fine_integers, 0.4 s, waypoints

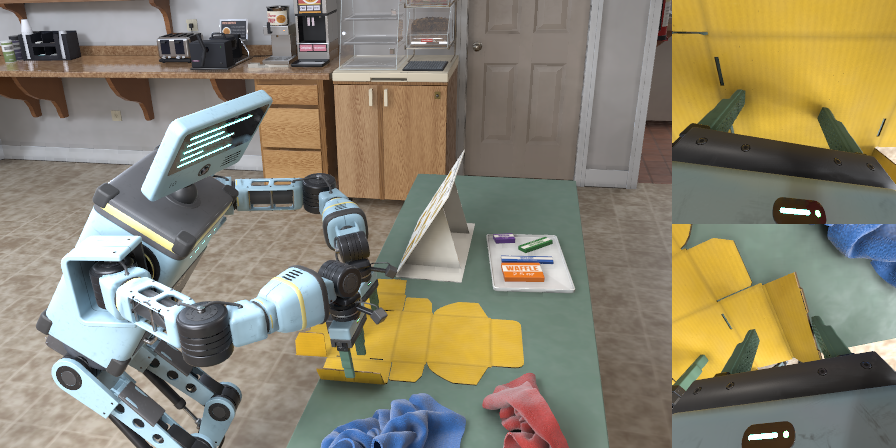R 593 -206 70, 12 2 -99, -13 -99 -4, 73. L 579 50 16, 15 -3 -99, -23 -97 0, 100. Base. Camera 836 -1436 952, -20 89 -40, 98 19 -5
59260,-20593,7033,-30981,2103,-1893,7273,57912,4994,1611,30949,-3589,2402,10006,0,0,0

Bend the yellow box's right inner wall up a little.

61620,-17067,9033,-30789,1845,-1882,7200,57840,4891,623,30969,-3520,2338,10048,4,33,-9
